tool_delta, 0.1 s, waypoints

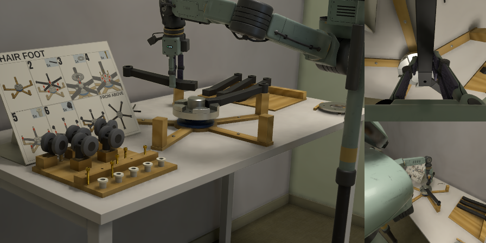R -14 373 1867, 4 99 12, 29 -13 95, 32. Base. Camera 513, 1 26 96, 100 -3 0

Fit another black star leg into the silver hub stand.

R520465511499503481468 B500500500
